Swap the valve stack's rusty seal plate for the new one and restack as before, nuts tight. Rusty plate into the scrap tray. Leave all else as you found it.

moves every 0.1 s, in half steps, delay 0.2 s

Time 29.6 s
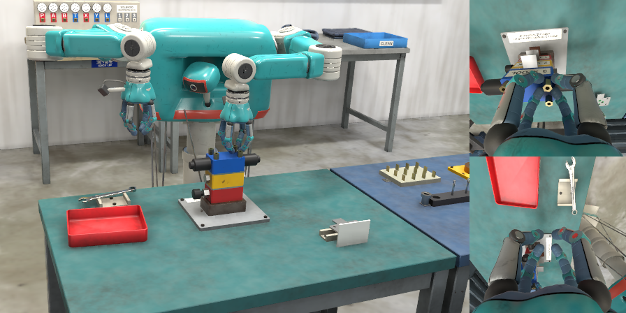C520 R445621623500600500538500593022t500482623i518500623m500517623r482500623e378575652 L507634634500600500563500577017t500515623i514500624m500485624r485500624e567582674

Lt500495500i498500499m500506500r506500500
Lt500500499m500506500r501500500
Lt500496497i491500495m500507495r508500495
L499498502500470500500t500491494i483500491m500514490r516500490
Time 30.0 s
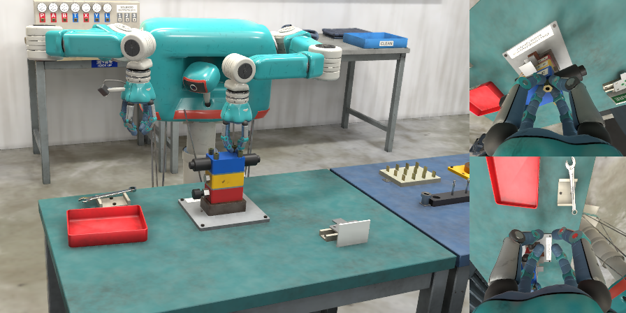C520 R445621623500600500538500593022t500482623i518500623m500517623r482500623e378575652 L507634634500600500577500564010t500512624i513500624m500489625r488500625e567582674

L501496503498422499500t500485492i477500487m500520486r522500486
L501494503498388499500r521500487
L501494503498378499500
L499494502500378500500
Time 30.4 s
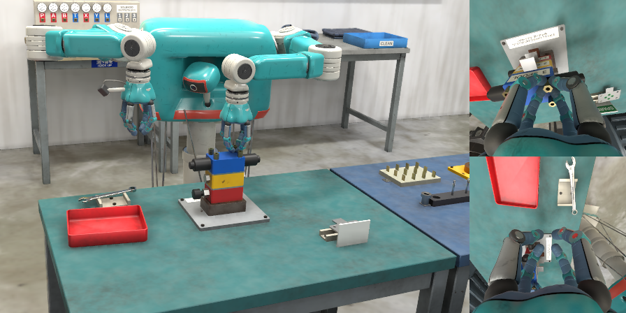C520 R445621623500600500538500593022t500482623i518500623m500517623r482500623e378575652 L507634634500600500538500593008t500511623i511500623m500490623r489500623e567582674

L499494502499378502500
L499494502497378501500
L499492502498378499500
L499492502498378499500
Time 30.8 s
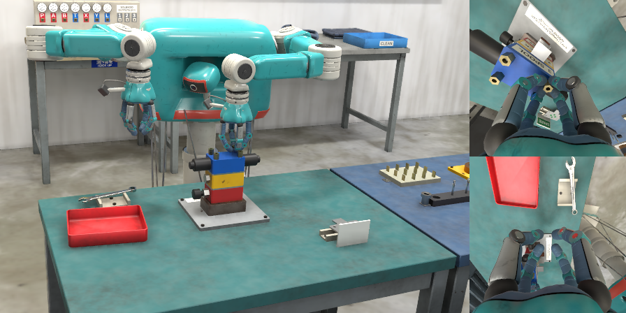C520 R445621623500600500538500593022t500482623i518500623m500517623r482500623e378575652 L507634634500600500451500587008t500511623i511500623m500490623r489500623e567582674

L499492502498378499500
L499492502497378501500e502504501
L499492502497378501500
L499492502497378501500
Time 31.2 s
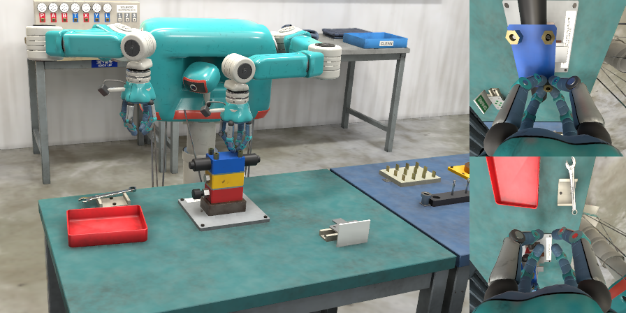C520 R445621623500600500538500593022t500482623i518500623m500517623r482500623e378574653 L507634634500600500401500517008t500511623i511500624m500490623r489500623e567582674

L497492501500378500500
L498492499500376500500
L500492500498376499500
L500490500498378499500
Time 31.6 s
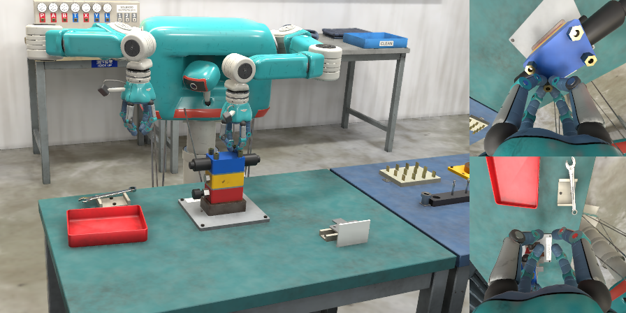C520 R445621623500600500538500593022t500482623i518500623m500517623r482500623e378574653 L507634634500600500426500433008t500511623i511500624m500490623r489500623e567582674

L500490500498378499500
L500490500498378499500
L500490500498378499500
L500490500498378499500
